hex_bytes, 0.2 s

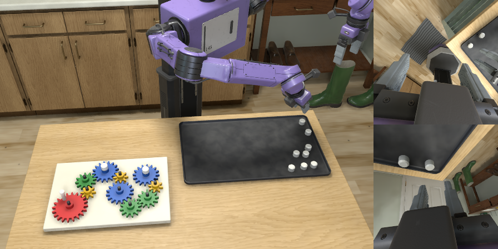R 416 947 1111, 40 86 33, -62 -1 78, 33. L 567 787 1205, 0 100 0, -75 0 -66, 94. Base. Camera 1912, 0 68 73, 100 1 0

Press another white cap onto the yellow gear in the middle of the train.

83B7DB9208157AE82BA6E800800800800800800000800800800
